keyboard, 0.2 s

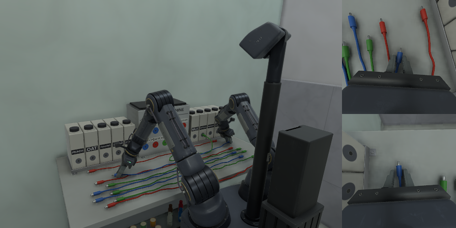R 439 617 1484, 40 87 29, 59 0 -81, 24. L -254 617 1010, -49 86 -11, -22 0 98, 18. Base. Camera 632, 1 27 96, 100 -3 0

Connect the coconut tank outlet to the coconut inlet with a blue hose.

R> x24 L> x18
